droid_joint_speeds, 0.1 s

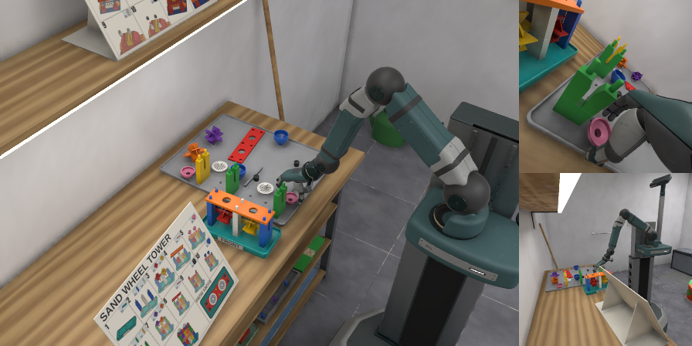R joints 94 48 115 -21 0, 36 -527 38, 0 0 -100, -7 -100 0, 64, tips 15 8 124, 21 86 126, 4 86 125. Torso joints 674. Base. Camera 1226 146 1332, -62 -42 -66, -58 81 3

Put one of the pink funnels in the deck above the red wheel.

[0.00, 0.00, 0.00, 0.00, 0.00, 0.36, -0.001, 0.027, 0.000, 0.000, -0.025, 0.000, 0.000, -0.029, 0.000, 0.000, 0.000, 0.000, 0.00]
